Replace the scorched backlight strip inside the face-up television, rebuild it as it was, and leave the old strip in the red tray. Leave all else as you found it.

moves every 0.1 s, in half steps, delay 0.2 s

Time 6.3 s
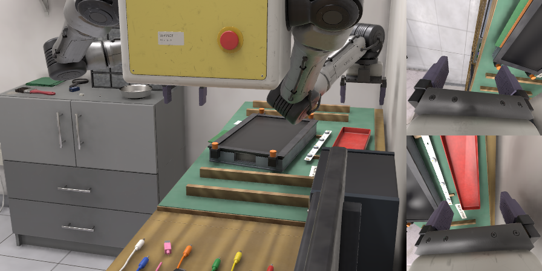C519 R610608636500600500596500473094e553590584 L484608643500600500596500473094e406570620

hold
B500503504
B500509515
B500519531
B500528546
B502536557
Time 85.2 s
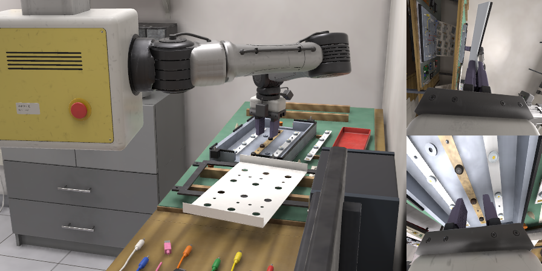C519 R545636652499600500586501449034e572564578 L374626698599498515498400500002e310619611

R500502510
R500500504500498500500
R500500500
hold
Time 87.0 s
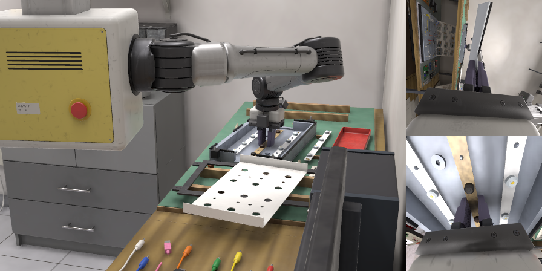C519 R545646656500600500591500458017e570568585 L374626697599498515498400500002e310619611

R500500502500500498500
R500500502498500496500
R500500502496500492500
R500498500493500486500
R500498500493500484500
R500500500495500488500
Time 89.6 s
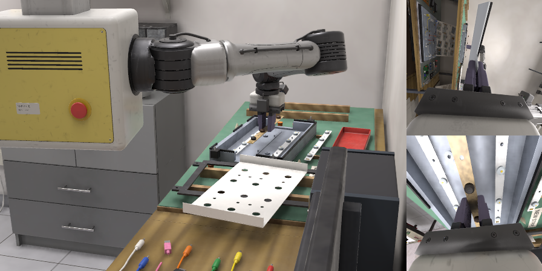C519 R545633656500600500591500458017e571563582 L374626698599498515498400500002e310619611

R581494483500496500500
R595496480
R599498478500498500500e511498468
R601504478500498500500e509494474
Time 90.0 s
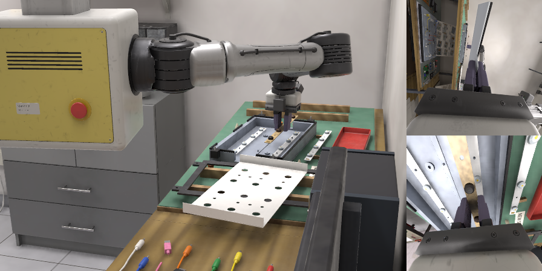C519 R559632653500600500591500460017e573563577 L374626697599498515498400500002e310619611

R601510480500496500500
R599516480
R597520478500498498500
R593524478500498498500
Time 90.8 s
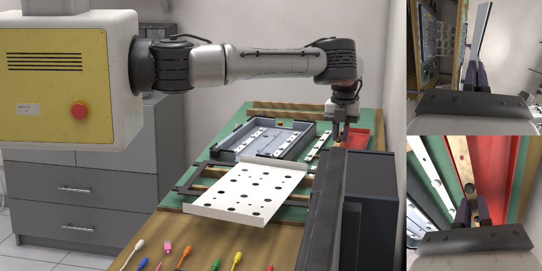C519 R600639644499600500593501463017e574566571 L374626697599498515498400500002e310619611

hold
hold
hold
R500502502
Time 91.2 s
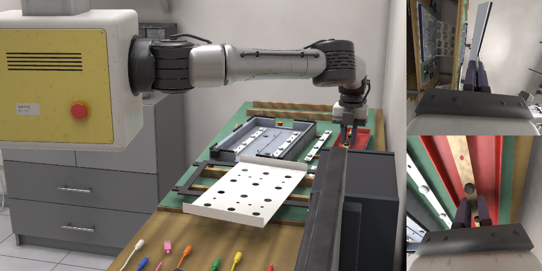C519 R604640643500600500593501463017e574567572 L374626697599498515498400500002e310619611

R500506502498498500500
R498514500
R498520500
R500522500
R500518500
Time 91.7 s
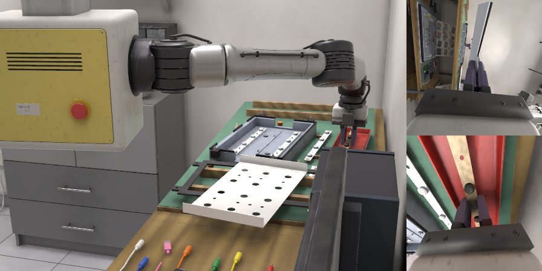C519 R604642643500600500593500464017e574568573 L374626698599498515498400500002e310619611

R500512502
R500506502500500500517
R500502500
R500500500
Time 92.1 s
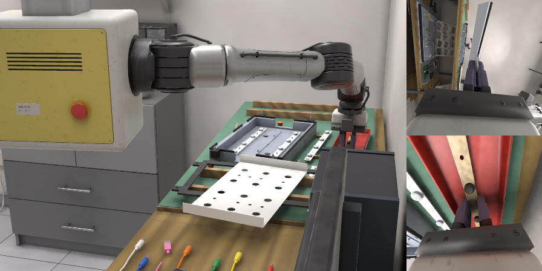C519 R604646643500600500593500464017e573569574 L374626697599498515498400500002e310619611

hold
hold
hold
hold
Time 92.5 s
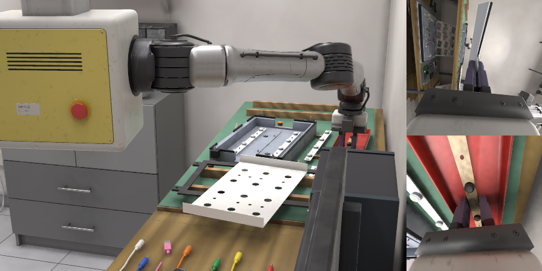C519 R604646643500600500593500464026e573570574 L374626697599498515498400500002e310619611

hold
R500492500
R500482502
R498470502
R490462504e504480490
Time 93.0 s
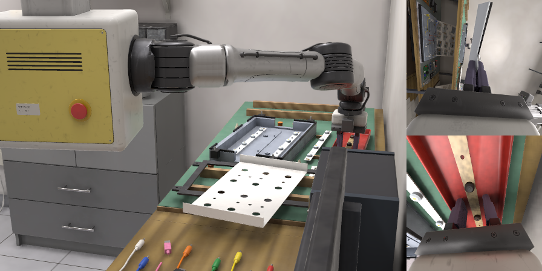C519 R604645643500600500593500464034e573569574 L374626697599498515498400500002e310619611

R471468513500502500500e502478494
R449480524500504500500
R429494531500504500500
R421502533500504500500
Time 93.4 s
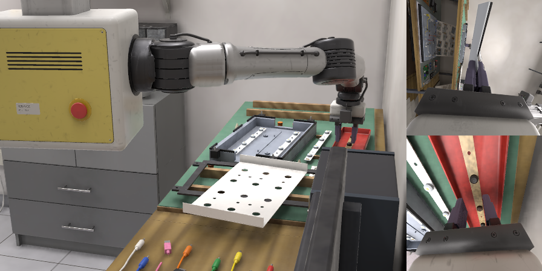C519 R601639644500600500593500464034e574566572 L374626697599498515498400500002e310619611

R437504527500504500500
R461502518
R482500509
R494500502
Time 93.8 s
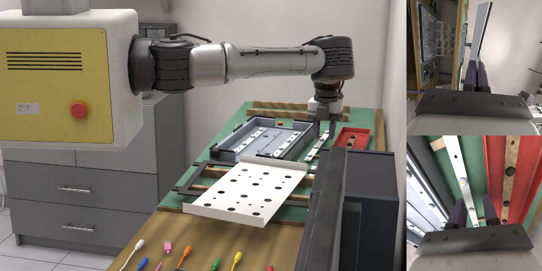C519 R586638651500600500592500461034e573565575 L374626698599498515498400500002e310619611

hold
hold
R500506500
R502514500
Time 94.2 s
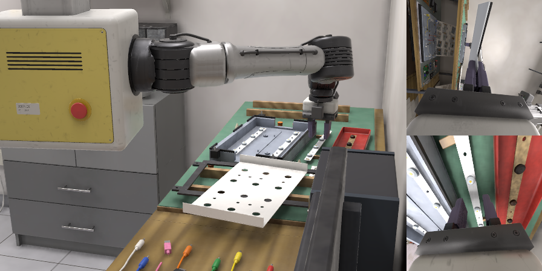C519 R584638651500600500592500460034e573565575 L374626697599498515498400500002e310619611

R500522500
R500528502500500500473
R500524502
R500516500
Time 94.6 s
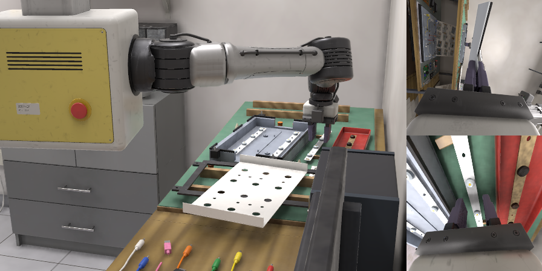C519 R584642651500600500592500461034e573566576 L374626697599498515498400500002e310619611

R500508500
hold
hold
R500498500500500500482
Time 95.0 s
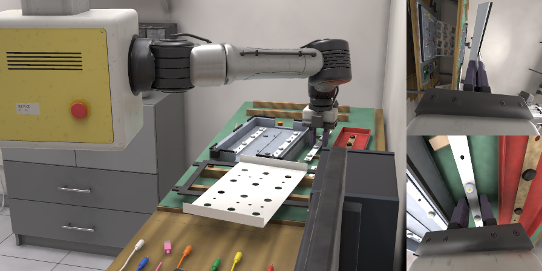C519 R584645651500600500592500460021e573568577 L374626697599498515498400500002e310619611

hold
hold
R500496502
R500490502
R500478502
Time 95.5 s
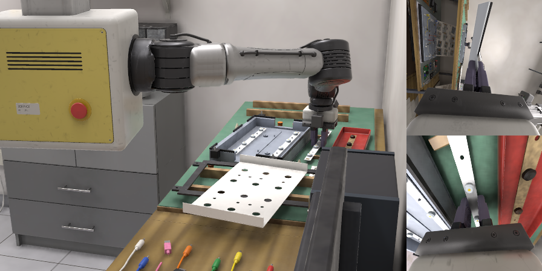C519 R584645651500600500592500460017e573568577 L374626697599498515498400500002e310619611

R500470500
R502470500
R500478500
R498488502
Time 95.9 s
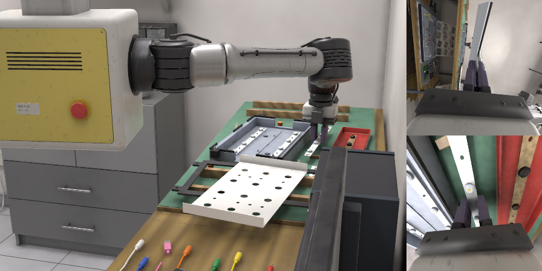C519 R584641651500600500592500460017e573567576 L374626697599498515498400500002e310619611

hold
hold
R492492502
R480484503
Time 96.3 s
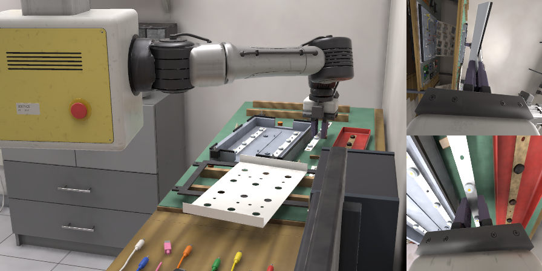C519 R584638651500600500592500460017e573566575 L374626697599498515498400500002e310619611

R458480506e502484496
R438480509500502502500
R422488511
R414500512
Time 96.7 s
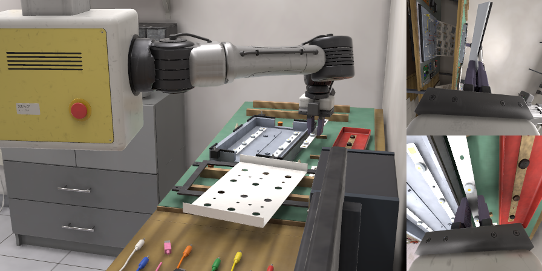C519 R580635652500600500592500460017e574564574 L374626697599498515498400500002e310619611

R412512512500502500500
R414520512
R422526509e491502526
R428530509
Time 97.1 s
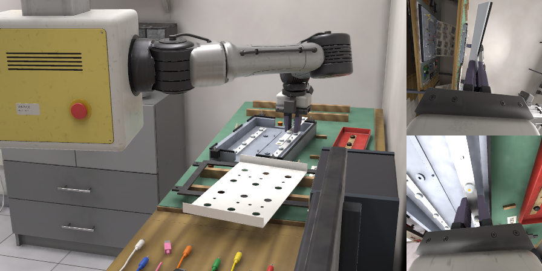C519 R562635654500600500591500459017e573564577 L374626697599498515498400500002e310619611

R446524508
R466516505
R484508503
hold
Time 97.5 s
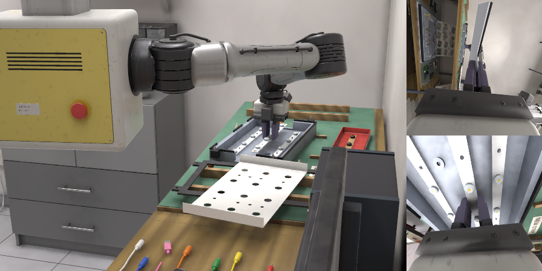C519 R547640656500600500591500459017e570565583 L374626698599498515498400500002e310619611

hold
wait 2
R500502500
R500506500
R500514500
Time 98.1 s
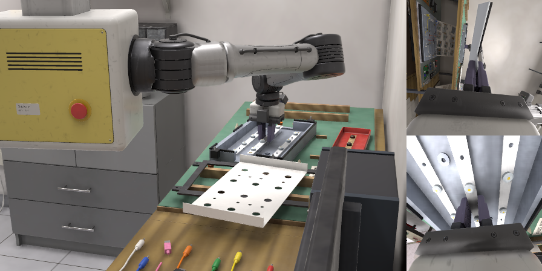C519 R545641656499600500591500459017e570566584 L374626697599498515498400500002e310619611

R500518500
R500520500500502500500
R500518500
R500514500
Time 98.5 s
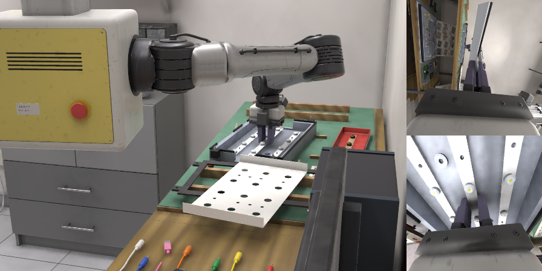C519 R545644656499600500591500459017e570567585 L374626697599498515498400500002e310619611

R498514498
R498516498
hold
hold
R500514498
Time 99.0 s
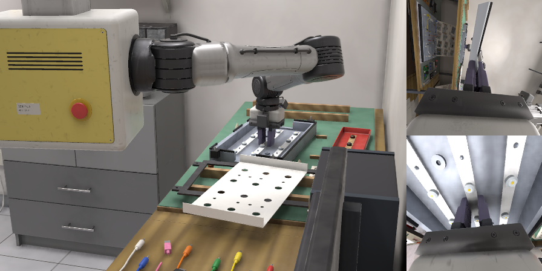C519 R545645656500600500591500458017e570567585 L374626698599498515498400500002e310619611

R500512498
R500506500
R500502500
R500500500
R500498500500500500517
hold
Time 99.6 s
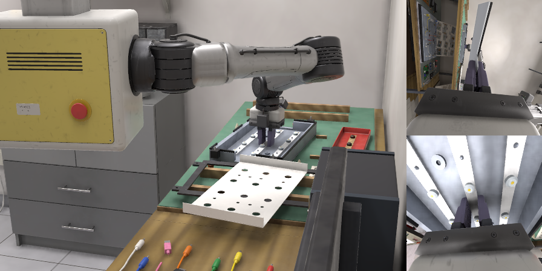C519 R545645656500600500591500458017e570567585 L374626697599498515498400500002e310619611

hold
hold
hold
hold
R500500502
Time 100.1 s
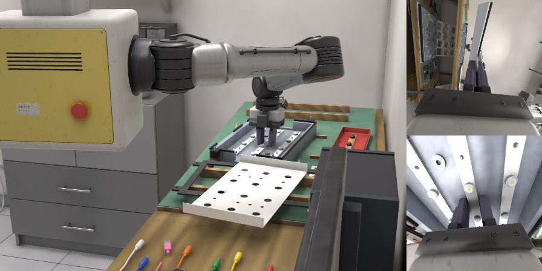C519 R545645656500600500591500458029e570567585 L374626697599498515498400500002e310619611

hold
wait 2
R500490498500502500500
R500480494500504500482
R499472484502512500500
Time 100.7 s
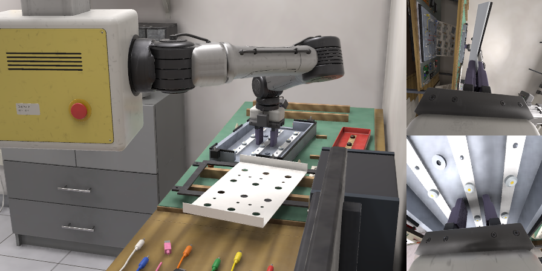C519 R545645656500600500591500458034e570567585 L374626697599498515498400500002e310619611

R499470472500522500500
R498474458500530500500
R498482452500536500500e516486455
R498488450500538502500
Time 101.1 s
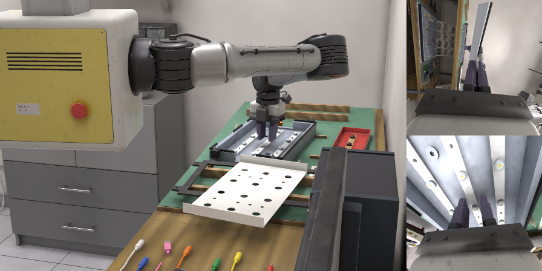C519 R545639651500600500585500447020e572565580 L374626697599498515498400500002e310619611

R498490450500538502500
R498490448500538500500
R498488448498538500500
R498488448498538500500
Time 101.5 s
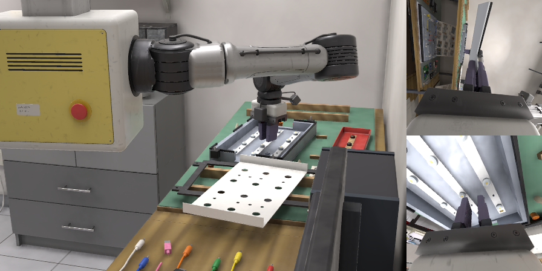C519 R545636640499600501567501426016e575564570 L374626698599498515498400500002e310619611

R498490450500538500500
R498490448500538500500
R498490448500538500500
R498490450500538500500
